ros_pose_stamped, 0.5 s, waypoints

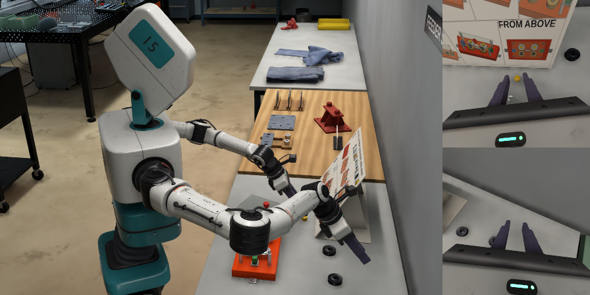R 591 -380 160, 56 -13 -82, -21 -98 0, 34. L 619 56 60, 53 -18 -83, -33 -95 0, 38. Base. Camera -121 -1372 1059, 26 87 -43, 95 -31 -3
right_pose: {position: {x: 0.5913, y: -0.3802, z: 0.1605}, orientation: {x: 0.948, y: -0.103, z: 0.300, w: 0.034}}
right_gripper: {position: 0.0341}
left_pose: {position: {x: 0.6189, y: 0.0562, z: 0.0596}, orientation: {x: 0.943, y: -0.158, z: 0.288, w: 0.047}}
left_gripper: {position: 0.0377}
base: {forward: 0.0000, left: 0.0000, turn_left: 0.000}

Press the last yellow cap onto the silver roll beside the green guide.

right_pose: {position: {x: 0.5913, y: -0.3802, z: 0.1604}, orientation: {x: 0.948, y: -0.103, z: 0.300, w: 0.033}}
left_pose: {position: {x: 0.6318, y: 0.0510, z: 0.0195}, orientation: {x: 0.943, y: -0.158, z: 0.288, w: 0.047}}
left_gripper: {position: 0.0370}
